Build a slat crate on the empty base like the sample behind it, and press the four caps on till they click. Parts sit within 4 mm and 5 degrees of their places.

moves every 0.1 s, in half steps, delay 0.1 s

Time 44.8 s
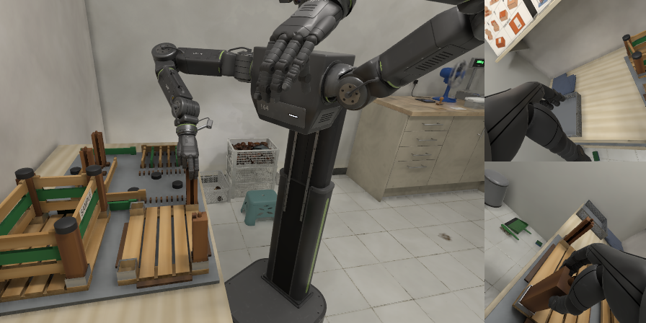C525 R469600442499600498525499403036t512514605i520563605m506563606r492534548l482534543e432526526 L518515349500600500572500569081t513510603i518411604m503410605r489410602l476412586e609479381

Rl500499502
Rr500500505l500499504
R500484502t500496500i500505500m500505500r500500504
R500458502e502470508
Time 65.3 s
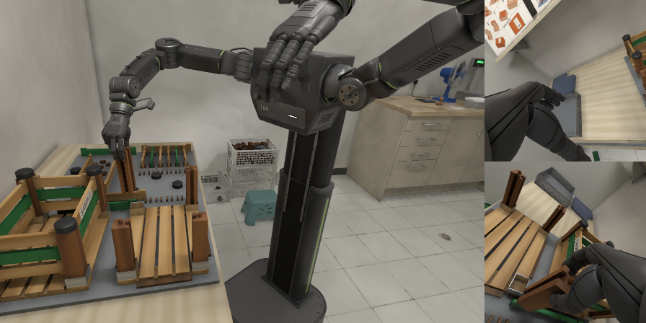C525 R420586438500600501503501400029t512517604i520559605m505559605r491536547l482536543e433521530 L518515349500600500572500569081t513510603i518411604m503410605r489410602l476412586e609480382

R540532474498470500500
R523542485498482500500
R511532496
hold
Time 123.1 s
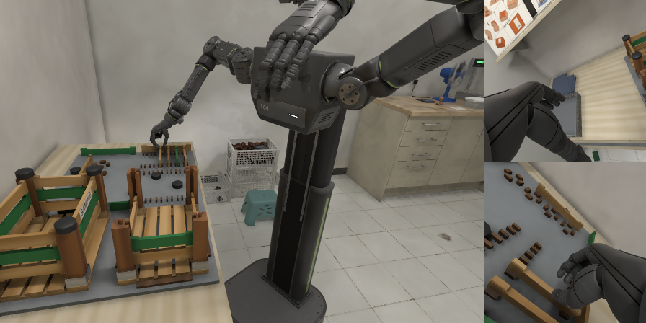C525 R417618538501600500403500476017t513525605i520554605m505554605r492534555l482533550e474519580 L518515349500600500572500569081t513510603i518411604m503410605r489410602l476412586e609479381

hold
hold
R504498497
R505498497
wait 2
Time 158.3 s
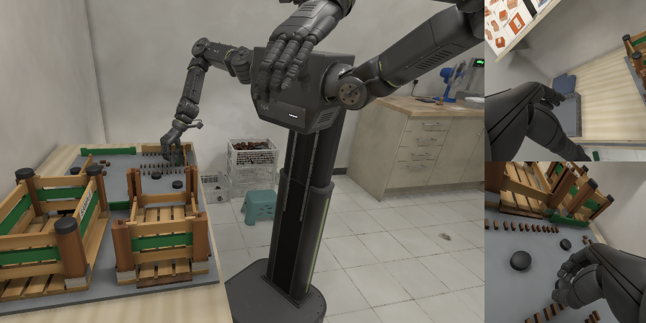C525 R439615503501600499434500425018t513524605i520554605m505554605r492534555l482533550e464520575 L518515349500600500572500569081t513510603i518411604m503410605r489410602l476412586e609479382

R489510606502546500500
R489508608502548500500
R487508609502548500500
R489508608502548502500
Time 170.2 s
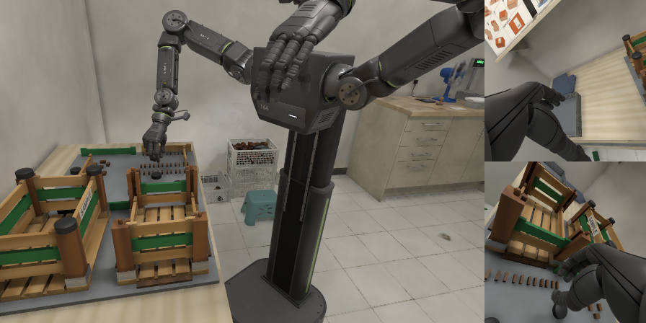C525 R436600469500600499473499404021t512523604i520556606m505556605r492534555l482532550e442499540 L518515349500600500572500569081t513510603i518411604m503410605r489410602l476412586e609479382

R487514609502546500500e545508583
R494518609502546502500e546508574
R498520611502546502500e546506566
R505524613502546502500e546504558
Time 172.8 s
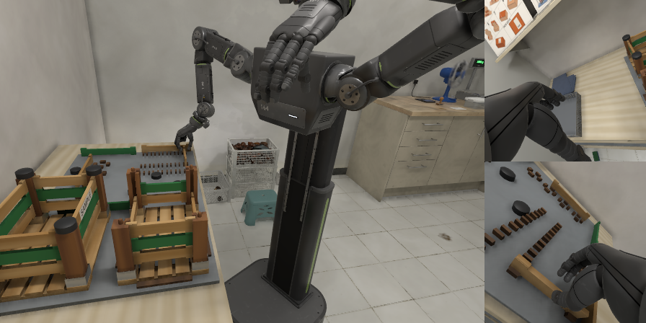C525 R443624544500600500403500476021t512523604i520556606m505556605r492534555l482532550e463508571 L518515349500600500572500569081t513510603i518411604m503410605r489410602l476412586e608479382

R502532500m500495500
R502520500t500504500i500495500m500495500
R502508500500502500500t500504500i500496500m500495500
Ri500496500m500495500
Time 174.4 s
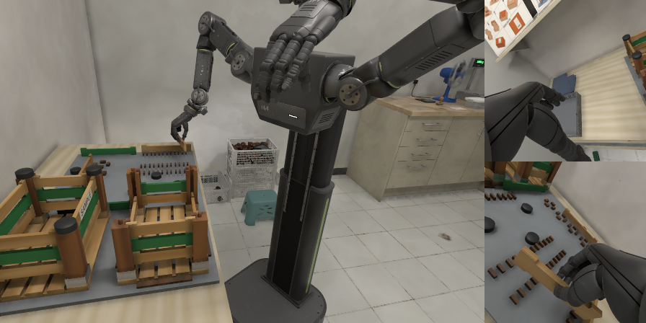C525 R440607533503600496412501453005t513530604i520547605m505547605r492534550l482533545e470495571 L518515349500600500572500569081t513510603i518411604m503410605r489410602l476412586e608479382

R482428430491454494500
R484428430493454493500
R485430426493452493500r499501499l500501499
R488434419493452495500
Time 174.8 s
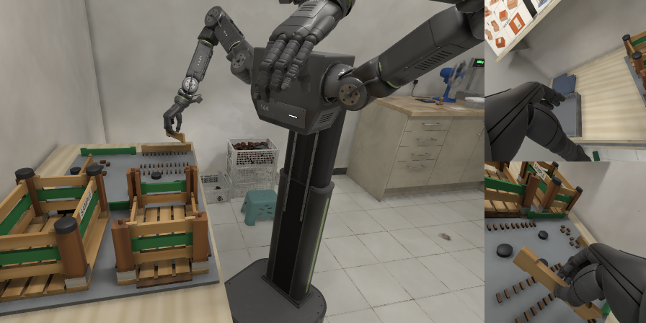C525 R437595521509599492427501432005t513530604i520547605m505547605r492534549l482534544e477491572 L518515349500600500572500569081t513510603i518411604m503410605r489410602l476412586e608479382

R490438412493452495500
R495444403495454497500
R499450396498454498500r500501499l500501500
R506458387498454500500
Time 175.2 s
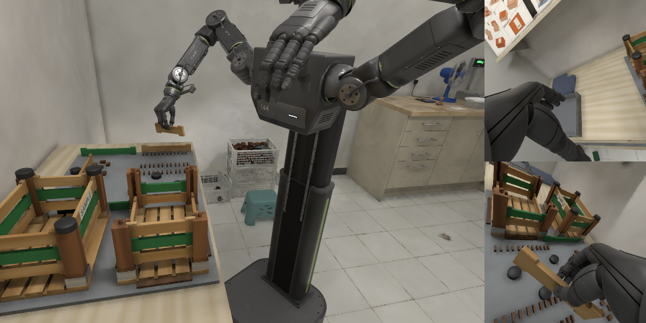C525 R435585506514599493449501414005t513530604i520547605m505547605r491534548l482534543e477494574 L518515349500600500572500569081t513510603i518411604m503410605r489410602l476412586e608479382

R512464377498452502500
R519472372499454504500e413514444
R524478367499456506500e406500419
R527486364500458508500e405480393
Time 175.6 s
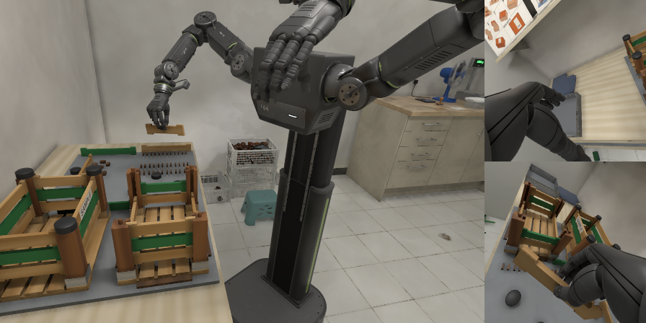C525 R437579485513599497474501403005t513530604i520547605m505547605r491535547l482535543e465496567 L518515349500600500572500569081t513510603i518411604m503410605r489410602l476412586e608479382

R531494361498458511500e412464367
R537498360498460511500e424456348
R539500359496460511500e441458339
R541502359496460511500e450478345
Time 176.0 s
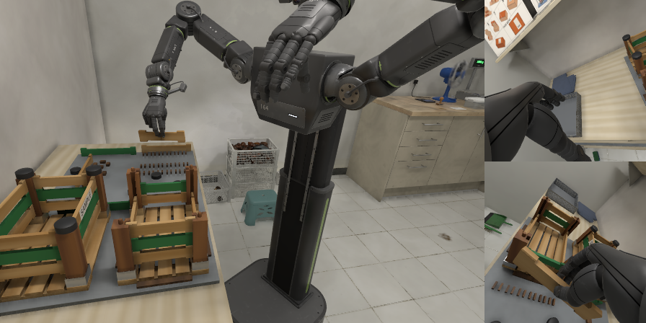C525 R441577463508600502498502400005t513530604i520547605m505547605r491535547l482535543e450490547 L518515349500600500572500569081t513510603i518411604m503410605r489410602l476412586e609479382

R539504359494460511500
R535518381496466509500
R526538417495476507500
R516546456
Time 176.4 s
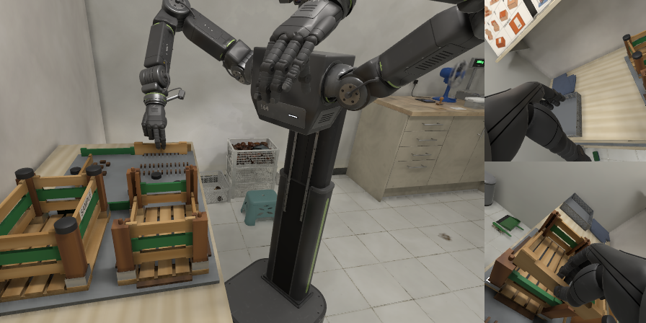C525 R447579441501600502520502402005t513530604i520547605m505547605r491535547l482535543e443487522 L518515349500600500572500569081t513510603i518411604m503410605r489410602l476412586e609479382

R507534482496494501500
hold
R500504502
hold
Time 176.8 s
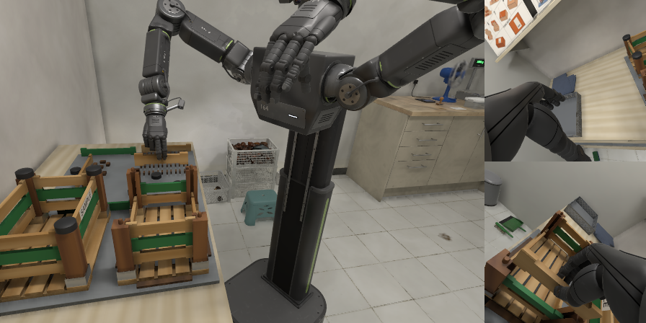C525 R448584436500600500524500403005t513530604i520547605m505547605r491535547l482535543e440490513 L518515349500600500572500569081t513510603i518411604m503410605r489410602l476412586e609479382

hold
R502504502496500499500
R502510502494498499500
R503516504
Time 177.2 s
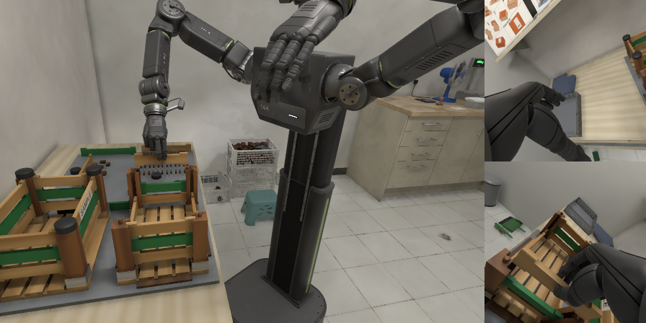C525 R448585436501600499524499403005t513530604i520547605m505547605r491535547l482535543e440491514 L518515349500600500572500569081t513510603i518411604m503410605r489410602l476412586e609479382

R501520504
R503520504
R502520502
R502520502
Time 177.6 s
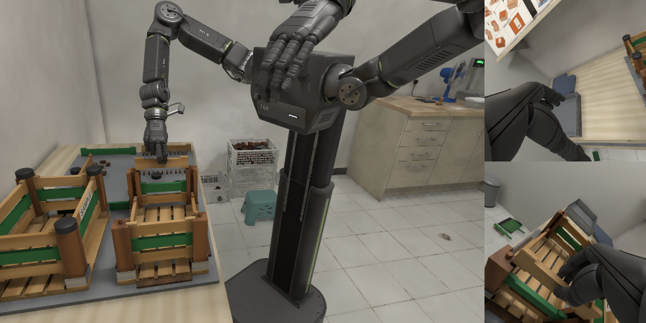C525 R448588437501600497525497403005t513530604i520547605m505547605r491535547l482535543e438494514 L518515349500600500572500569081t513510603i518411604m503410605r489410602l476412586e609479382

R502522502
R500518502
hold
hold
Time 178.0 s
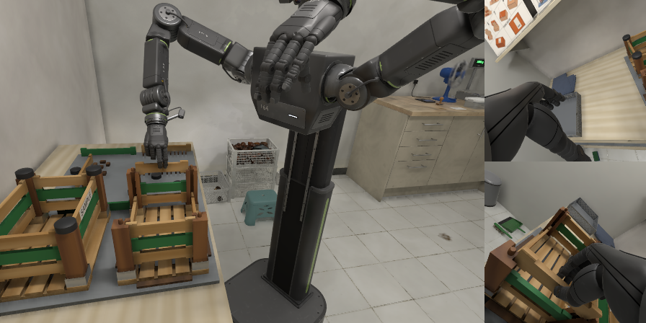C525 R448592437501600497525497403005t513530604i520547605m505547605r491535547l482535543e437495512 L518515349500600500572500569081t513510603i518411604m503410605r489410602l476412586e609479382

hold
R502498502
hold
R502508502
R502526502500500498500
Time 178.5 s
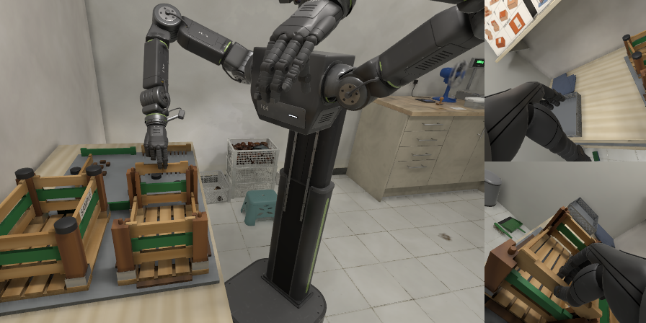C525 R448592437501600497525497403005t513530604i520547605m505547605r491535547l482535543e437496512 L518515349500600500572500569081t513510603i518411604m503410605r489410602l476412586e609479382

R500536502
R500536502
R500526502t500505499i500497499m500497499
Rt500501500i500499500m500499500
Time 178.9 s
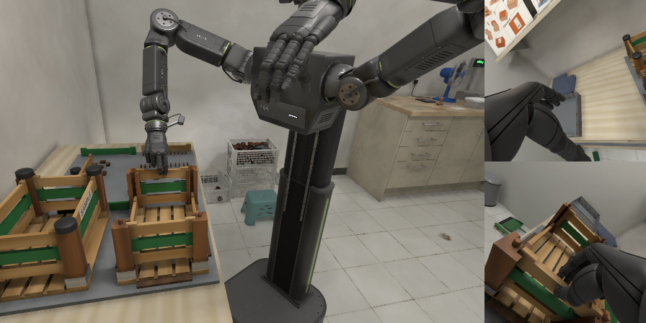C525 R448597437502600497525497403005t513530604i520547605m505547605r491535547l482535543e436500510 L518515349500600500572500569081t513510603i518411604m503410605r489410602l476412586e609479382

Rt500499500i500501500m500501500
Rt500499500i500502500m500502500
R500500502t500498500i500503500m500503500
R500500502t500498500i500503500m500503500
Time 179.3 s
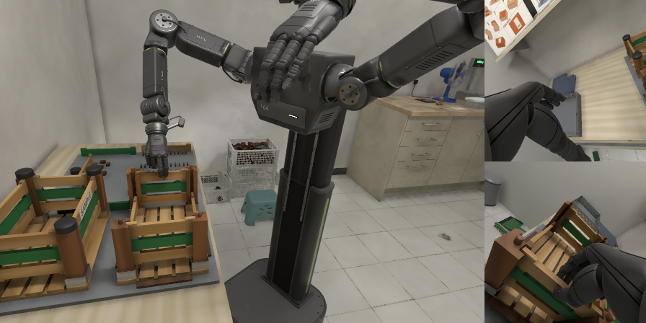C525 R448599437502600497525497403008t512527604i520548606m505548606r491535547l482535543e435501510 L518515349500600500572500569081t513510603i518411604m503410605r489410602l476412586e609479382

Rt500495500i500506500m500506500r500500502l500498502
Rt500497500r500499503l500499502
Rr500498504l500498504
Rr500499505
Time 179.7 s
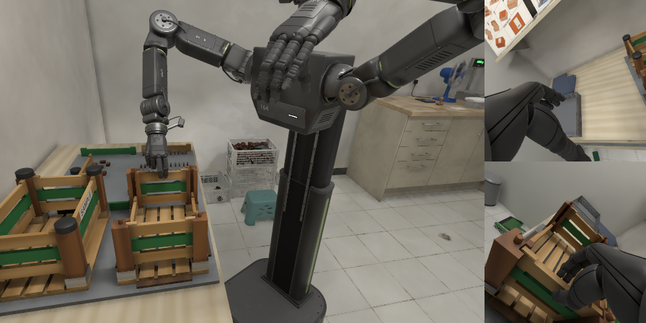C525 R448599437502600497525497403018t512524604i520554605m505554606r492535549l481534545e435501510 L518515349500600500572500569081t513510603i518411604m503410605r489410602l476412586e609479382

hold
Rr500500503l501500501
Rl501500501
Rr500500502l501500501
Rl500500501
Rl500500501
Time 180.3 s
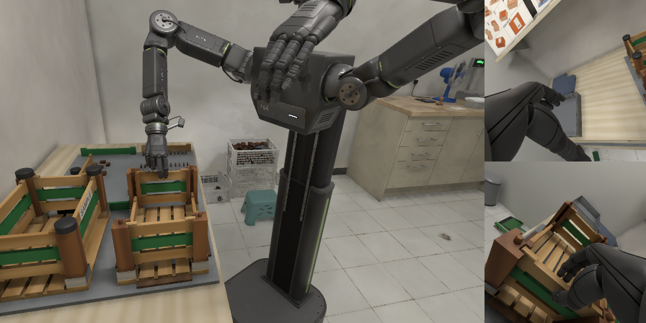C525 R448599437502600497525497403019t512523604i520555606m505555606r492534555l482533548e435501510 L518515349500600500572500569081t513510603i518411604m503410605r489410602l476412586e609479382

R502494502l500500502
R502468502
R502436502
R502400502502500502500e522446540
R502376502e531438551
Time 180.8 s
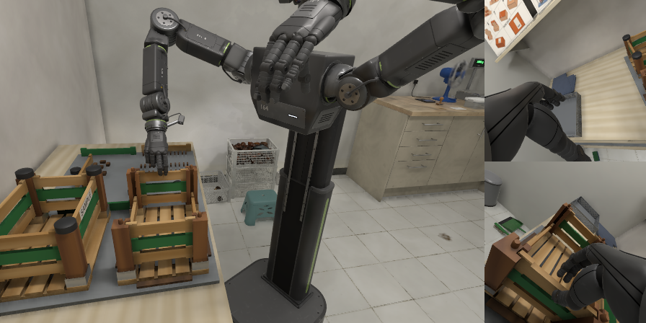C525 R448595437502600497525497403019t512523604i520555606m505555606r492534556l482533550e436498511 L518515349500600500572500569081t513510603i518411604m503410605r489410602l476412586e609479382

R502360502e536438556
R502358502502500502500e536446556
R502370502
R502392502504500501500
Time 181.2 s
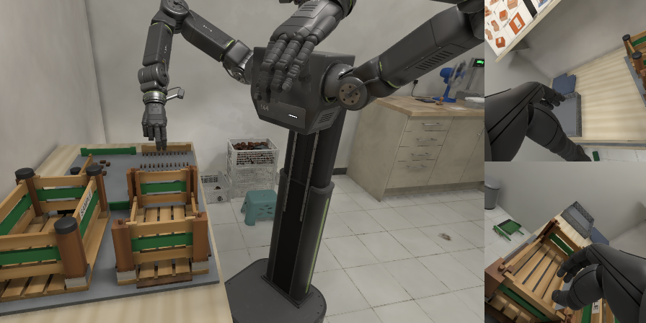C525 R448573437500600498525498403019t512523604i520555606m505555606r492534556l482533550e442487520 L518515349500600500572500569081t513510603i518411604m503410605r489410602l476412586e609479382

R500432502
R502466502
hold
hold
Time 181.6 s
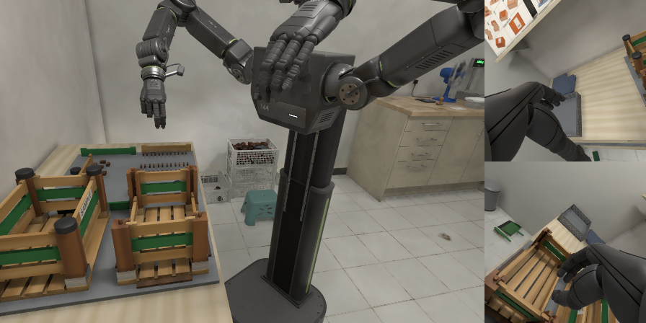C525 R448559437500600500525500403019t512523604i520555606m505555606r492534556l482533550e446482525 L518515349500600500572500569081t513510603i518411604m503410605r489410602l476412586e609479382

hold
hold
R499496504498500498500
R491490506492504500500
R480478510483510497500e507506533
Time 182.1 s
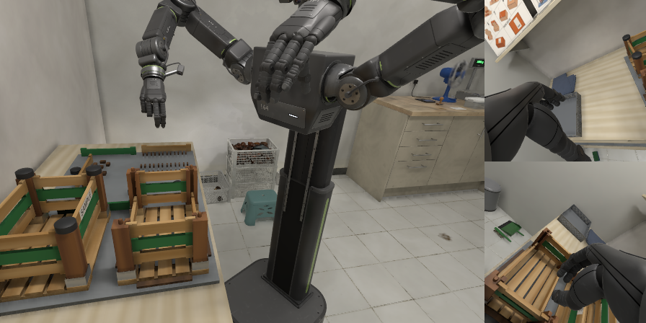C525 R448559437500600500525500403019t512523604i520555606m505555606r492534556l482533550e446483525 L518515349500600500572500569081t513510603i518411604m503410605r489410602l476412586e609479382

R469466517475516497500e512504551
R455454521464524495500e518510568
R444444528456532495500e519520586
R431438534446540495500e524534597
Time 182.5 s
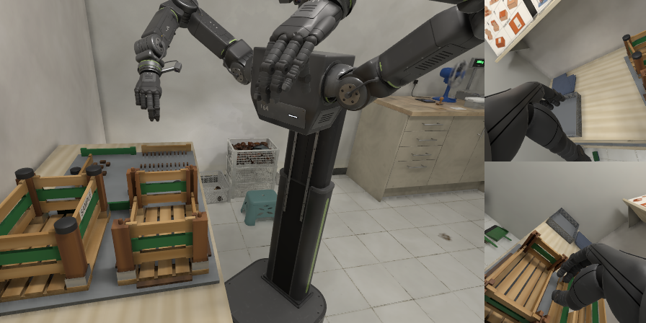C525 R443554438502599487517487402019t512523604i520555606m505555606r492534556l482533550e448484533 L518515349500600500572500569081t513510603i518411604m503410605r489410602l476412586e609479382

R422434540440546494500e525550605
R417440545437552492500e523570605
R414452550439558490500
R420472549444562485500e513608585
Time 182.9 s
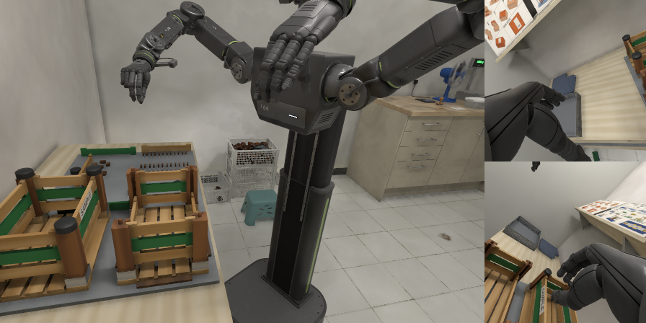C525 R431543443498589455492455411019t512523604i520555606m505555606r492534556l482533550e452491551 L518515349500600500572500569081t513510603i518411604m503410605r489410602l476412586e609479382

R433500542453562479500e505622566
R452530526466558472500e494632542
R476554503481548469500e480636514
R500568480500536469500e471628488
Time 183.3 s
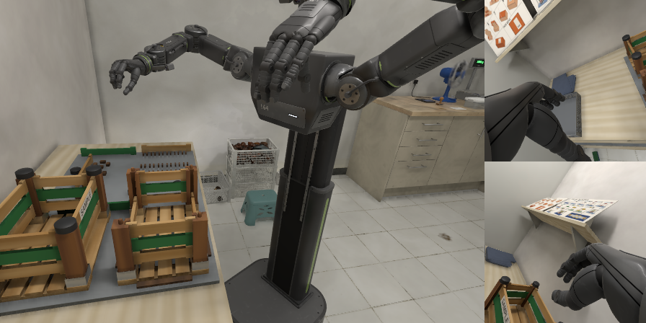C525 R418540450487573433458435437019t512523604i520555606m505555606r492534556l482533550e454511564 L518515349500600500572500569081t513510603i518411604m503410605r489410602l476412586e609479382

R526576458516520470500e460612461 Le500500500
R556580444533502473500e453596440
R583574436545484479500e448570425
R598564439553470487500e448548413
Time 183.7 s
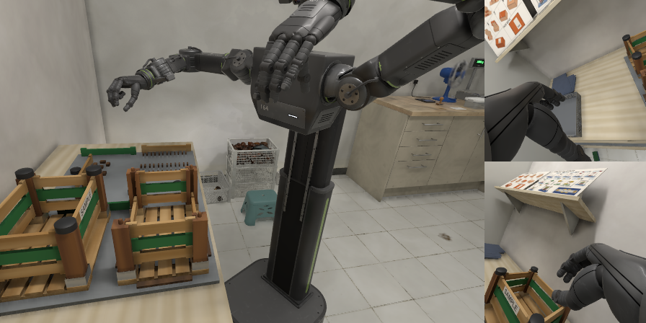C525 R419553444490578438438447443019t512523604i520555606m505555606r492534556l482533550e448530560 L518515349500600500572500569081t513510603i518411604m503410605r489410602l476412586e609479382

R598548450557460499500e450522412
R591532465558454505500e454502415
R580520480555452509500e461490420
R568512492551454512500e468484431
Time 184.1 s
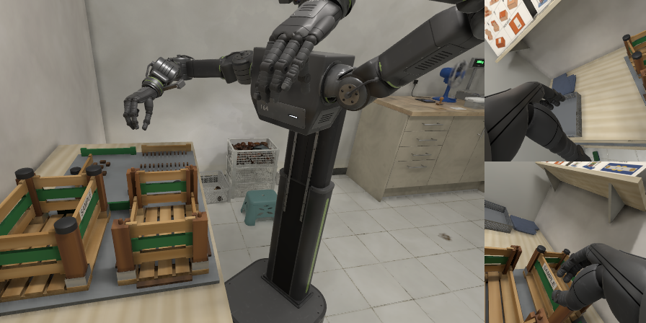C525 R435563436503594465450471419019t512523604i520555606m505555606r492534556l482533550e440536546 L518515349500600500572500569081t513510603i518411604m503410605r489410602l476412586e609479382

R557506501543458512500e475478438
R546502505537464511500e480478451
R534498507526472509500e487478464
R522498506517482505500e491488477
